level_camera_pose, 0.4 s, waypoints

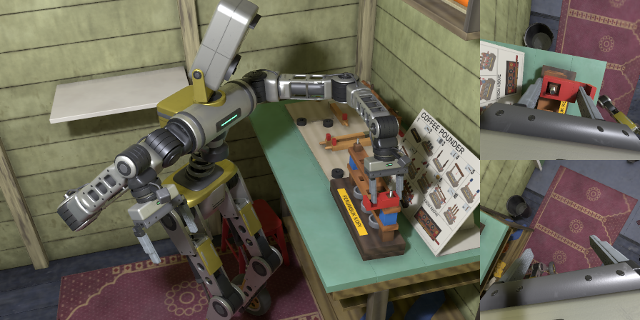R -206 800 854, 33 91 -26, -62 0 -78, 110. L 353 951 1157, 4 96 -26, -99 0 -14, 64. Base. Camera 1162, -4 57 82, 100 7 0
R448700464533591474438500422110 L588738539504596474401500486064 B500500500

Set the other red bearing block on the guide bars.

R448700464532591474438499422110 L588738539504597475401500485079
